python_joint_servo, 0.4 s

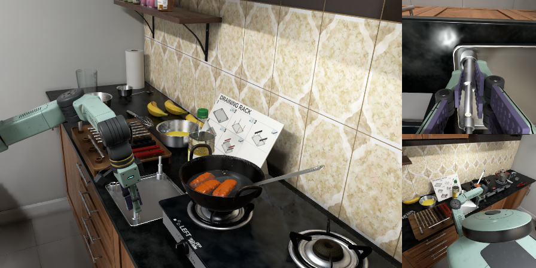R joints 5 110 87 84 82 95 89, 645 -418 68, 21 1 -98, -5 100 0, 14. Torso joints 572. Base. Camera 364 -1333 699, 43 81 -39, 89 -46 4
arm.servo_j([0.082, 1.926, 1.524, 1.461, 1.431, 1.659, 1.546])
arm.gripper.move(0.014)
torso.move(0.572)
base.move(0.000, 0.000, 0.000)

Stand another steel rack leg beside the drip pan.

arm.servo_j([0.080, 1.915, 1.535, 1.475, 1.442, 1.646, 1.536])
arm.gripper.move(0.008)
